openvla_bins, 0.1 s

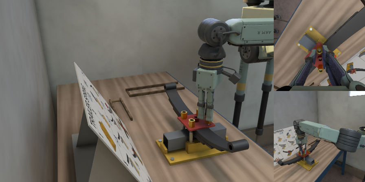R 215 67 800, 3 92 38, -55 33 -77, 17. Base. Camera 515, -3 -92 -39

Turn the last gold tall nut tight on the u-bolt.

128 128 129 129 165 144 19 128 128 128
